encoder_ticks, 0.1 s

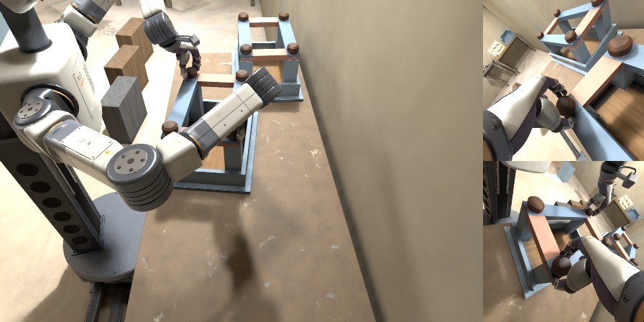R joints 101 52 -92 86 132 -87 -75, 516 -228 217, 0 0 -100, -35 94 0, 52, tips 15 13 124, 24 80 125, 6 80 125, -10 40 66, -21 39 59. L joints 129 21 -114 120 96 -96 142, 443 107 218, 1 0 -100, -60 -80 0, 52, tips 15 -13 124, 23 -80 125, 6 -81 125, -10 -40 66, -22 -39 60. Torso joints 549. Camera 380 -898 821, 16 67 -73, 97 -24 -1
3196,2641,999,3023,3551,1055,1194,52,15,13,124,24,80,125,6,80,125,-10,40,66,-21,39,59,3519,2286,752,3417,3138,958,3667,52,15,-13,124,23,-80,125,6,-81,125,-10,-40,66,-22,-39,60,549

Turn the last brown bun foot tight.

3198,2548,983,2926,3567,883,947,52,15,13,124,23,80,125,6,81,125,-10,41,65,-21,39,59,3539,2205,692,3301,3314,925,3853,53,16,-13,124,24,-81,125,6,-81,125,-10,-40,66,-22,-39,60,549
